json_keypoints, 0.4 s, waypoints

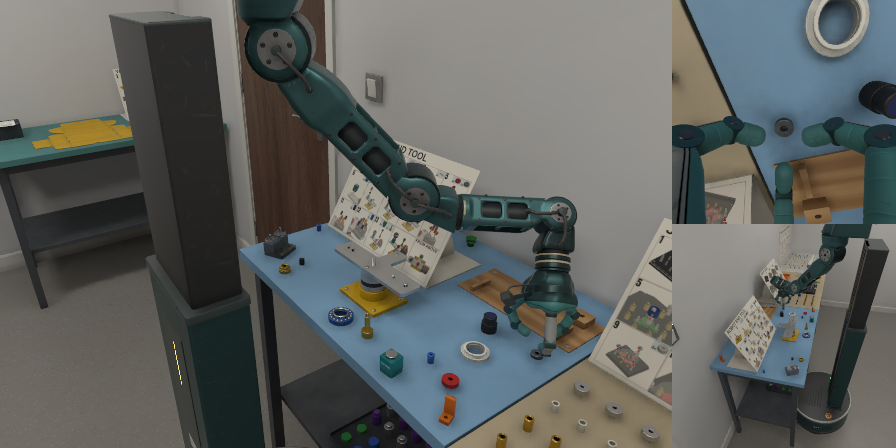R 421 -338 886, 0 0 -100, 70 72 0, 40, tips 0 -29 137, 24 14 136, -24 14 136. Base. Camera -331 -792 1529, 49 76 -44, 84 -55 -2
{"arm": {"points": [421.2, -338.0, 1005.8, 400.3, -359.2, 885.8, 442.2, -316.3, 885.8], "thumb": [0.0, -28.8, 136.7], "index": [24.2, 14.0, 136.3], "middle": [-24.3, 14.0, 136.2]}, "base": [0.0, 0.0, 0.000]}

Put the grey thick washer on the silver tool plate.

{"arm": {"points": [421.5, -336.9, 973.3, 400.4, -358.4, 853.3, 442.8, -315.3, 853.4], "thumb": [0.0, -28.7, 136.7], "index": [25.0, 13.9, 136.1], "middle": [-24.9, 13.8, 136.1]}, "base": [0.2, 0.0, 0.000]}
